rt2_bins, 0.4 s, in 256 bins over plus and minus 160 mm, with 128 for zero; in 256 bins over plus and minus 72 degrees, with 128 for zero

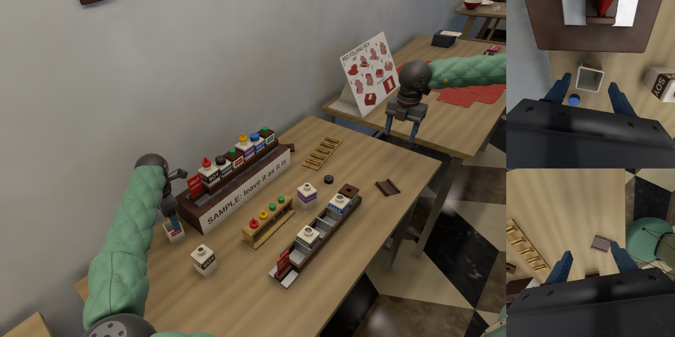R 644 -360 183, 0 0 -100, -98 -18 0, 70. L 924 388 84, 0 0 -100, -100 4 0, 69. Camera 216 522 807, 64 -42 -64, -60 -79 -9

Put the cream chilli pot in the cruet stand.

0 128 128 128 128 128 128 92 129 131 114 128 128 128 94
